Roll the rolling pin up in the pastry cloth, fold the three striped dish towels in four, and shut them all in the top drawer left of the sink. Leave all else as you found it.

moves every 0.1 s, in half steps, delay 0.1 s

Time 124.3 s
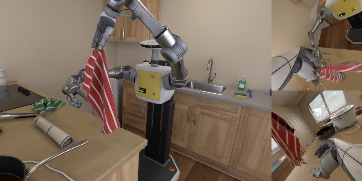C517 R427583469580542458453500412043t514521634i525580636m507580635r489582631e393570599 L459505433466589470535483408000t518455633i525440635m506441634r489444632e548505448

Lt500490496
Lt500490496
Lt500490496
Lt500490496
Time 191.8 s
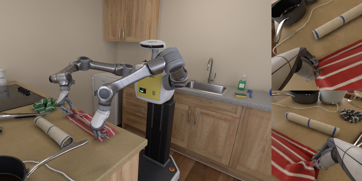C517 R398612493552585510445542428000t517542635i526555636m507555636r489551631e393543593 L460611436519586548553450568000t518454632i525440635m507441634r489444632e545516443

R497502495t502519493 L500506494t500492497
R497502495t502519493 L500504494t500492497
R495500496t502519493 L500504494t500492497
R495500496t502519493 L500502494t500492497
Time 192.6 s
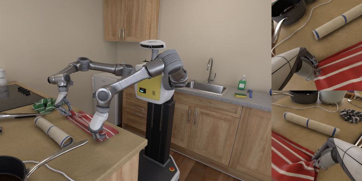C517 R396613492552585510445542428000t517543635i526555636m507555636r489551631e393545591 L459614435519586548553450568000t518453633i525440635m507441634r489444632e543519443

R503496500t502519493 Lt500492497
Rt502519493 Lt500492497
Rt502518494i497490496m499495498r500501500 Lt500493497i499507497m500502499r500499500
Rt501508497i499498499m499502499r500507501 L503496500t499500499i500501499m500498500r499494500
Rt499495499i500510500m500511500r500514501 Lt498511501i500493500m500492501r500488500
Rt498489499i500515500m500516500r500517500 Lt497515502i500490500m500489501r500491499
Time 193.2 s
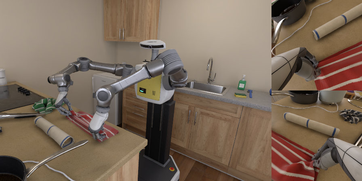C517 R396613491552585510445542428000t517542635i525555636m506557636r489556632e393545591 L459613435519586548553450568000t518454632i525439635m507440634r489441632e543519443

R503496500t498487499i500516499m500513500 L503498500t498514502r500490500
Rt499492500i500509500m500506500 Lt499507501
Ri500503500r500502500
Rr500501500
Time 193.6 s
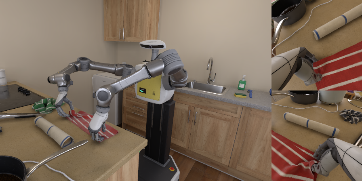C517 R396613491552585510445542428025t515531634i525571636m506571636r489570631e393544591 L459613434519586548553450568023t515469634i525430635m507430635r489429632e544519442

Ri500499500
hold
R503496500 L503496500
hold
R501496498 L501496498
hold
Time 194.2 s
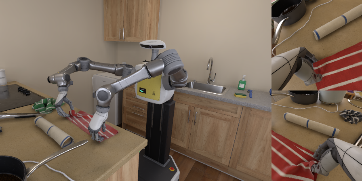C517 R396612491552585510445542428024t515530634i525570636m506571636r489571631e393544591 L458613434519586548553450568024t515469634i525430635m507430635r489429632e544519443

R502496501
hold
hold
hold
hold
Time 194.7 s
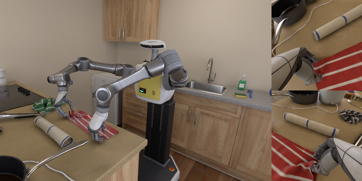C517 R396612491552585510445542428024t515530634i525570636m507571636r489571631e393544591 L458613434519586548553450568024t515469634i525430635m507430635r489429632e543519442

hold
R504496501 L503496503
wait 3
R498496496 L500498494
R494496495 L496496489e483510501
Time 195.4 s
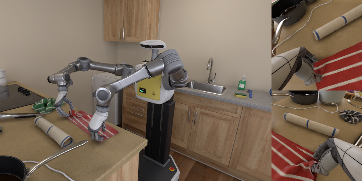C517 R396612491552585510445542428024t515530634i525570636m506571636r489571631e393544591 L458613434519586548553450568024t515469634i525430635m507430635r489429632e543518443

R491494495 L495496485
R490492496 L495494488
R490488496 L496492489
R490486496 L498490487
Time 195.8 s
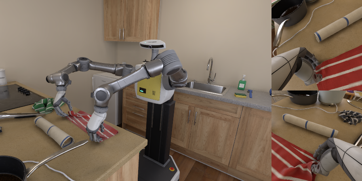C517 R394611490552585510445542428024t515530634i525570636m507571636r489571631e393544590 L457612432519586548553450568024t515469634i525430635m507430635r489429632e542519443

R490486496 L498488487
R490486499 L499486489
R492484501 L501486490
R489482501 L502484489
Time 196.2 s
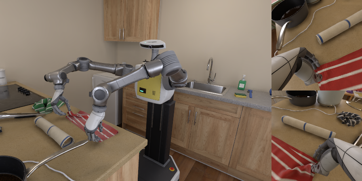C517 R391609489552585510445542428024t515530634i525570636m507571636r489571631e393544589 L455610429519586548553450568024t515469634i525430635m507430635r489429632e541520443

R490478502498500509500 L504480490492500503500
R492476503494498516500 L505476491486502507500
R492468506491498519500 L508470494485502508500
R491460508490498518500 L508464494485502508500
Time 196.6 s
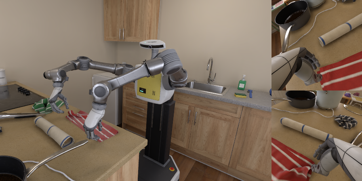C517 R388605490547588509443538427024t515530634i525570636m507571636r489571631e393542590 L455606426518588543555455570024t515469634i525430635m507430635r489429632e543518443

R489456506491498516500 L509460492485500508500e514466512
R489454506493496518500 L509458492485500508500e513462516
R488452508491496519500 L512454492482502508500e519464514
R489452509493498518500 L514454493485502508500e521472510
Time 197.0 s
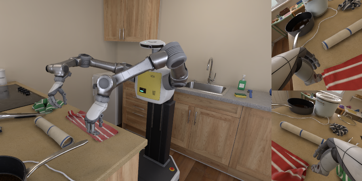C517 R385596491535594504440525424024t515530634i525570636m507571636r489571631e394537595 L456598424512594533558466574024t515469634i525430635m507430635r489429632e547509446

R495466506495498512500 L511470496490500505500
L507490498
R501500498500500500500
L500500500
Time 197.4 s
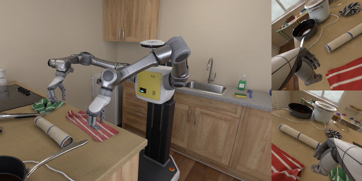C517 R383590492526596500439517422024t515530634i525570636m507571636r489571631e395534598 L458592423509596525559474576024t515469634i525430635m507430635r489429632e551504448

hold
hold
R506494502 L506496502
R506496502 L504496501
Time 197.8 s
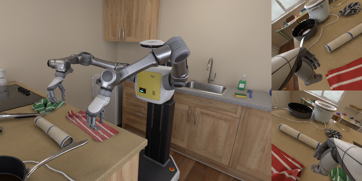C517 R382590492527596500439517422024t515530634i525570636m507571636r489571631e395534598 L458593423509596526559474576024t515469634i525430635m507430635r489429632e551504448

hold
hold
hold
L500498513499514502500t500501500i500498500m500498500r500498500
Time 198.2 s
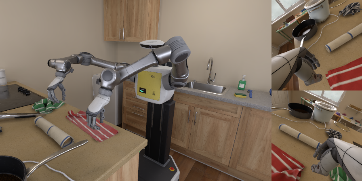C517 R383590492527596500439517422024t515530634i525570636m507571636r489571631e395534599 L458592423509596526559474576024t515469634i525430635m507430635r489429632e551504448

L493498523498526506500t499505500i500495500m500495500r500495500
L489498528498530506500t499508499i500492500m500492500r500492500
L491500529496530505500t498510499i500490500m500490500r500490500
L491500529498532506500t498511500i500489500m500489500r500489500
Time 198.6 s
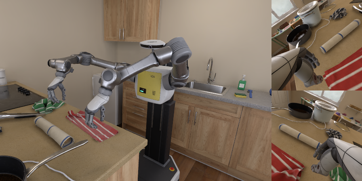C517 R383590492527596500439517422024t515530634i525570636m507571636r489571631e395534599 L456592427511597522573477565036t514475634i525423635m507423635r489422632e552505446

L491500529498532506500t498511500i500489500m500489500r500489500
L491500529498530506500t498511500i500489500m500489500r500489500e498510493
L489500531498530506500t498511500i500489500m500490500r500490500
L488500532498530506500t498510500i500490500m500490500r500490500
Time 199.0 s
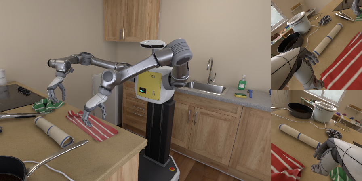C517 R383590492527596500439517422024t515530634i525570636m507571636r489571631e395534599 L453593433512598517586482547064t512489634i525409635m507408635r489408632e553507445

L491502532498530506500
L491500532498530506500
L491500532498530506500
L490500533498530506500
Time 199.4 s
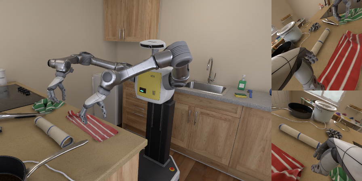C517 R383590492527596500439517422024t515530634i525570636m507571636r489571631e395534599 L450593440511599512596486526081t511497634i525401635m507401635r488400632e553509443

L487502534498530506500
L487502534498530506500e485520495
L490502533498530506500
L490500533496532507500
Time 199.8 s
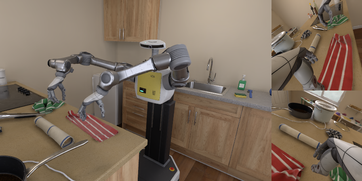C517 R383590492527596500439517422024t515530634i525570636m507571636r489571631e395534599 L447594447509599507599490504081t511498634i525401635m507400635r488400632e552513442

L490502533498530506500
L488504535498530506500
L488504535498530506500
L487508539499530504500
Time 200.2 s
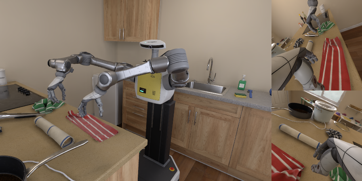C517 R383590492527596500439517422024t515530634i525570636m507571636r489571631e395534599 L444595454506600503598494481081t511498634i525401635m507400635r488400632e550517440

L485514542499530504500e471534496
L482522545499532504500e467538498
L482526548500532506500e463544497
L484532547502530504500
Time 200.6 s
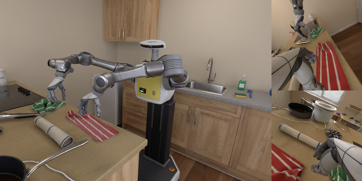C517 R383590492527596500439517422024t515530634i525570636m507571636r489571631e395534599 L440599463504600501591497459081t511498634i525401635m507400635r488400632e545523440

L485534542502530504500
L487534536500530506500
L492534528500528506500
L498532517500522503500
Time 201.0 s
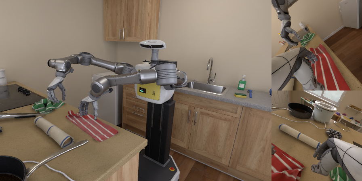C517 R383590492527596500439517422024t515530634i525570636m507571636r489571631e395534599 L436606471500600500580500440081t511498634i525401635m507400635r488400632e539533439

L500528506500514503500
L503528503
L503526500500502500500e490518502
L503522500
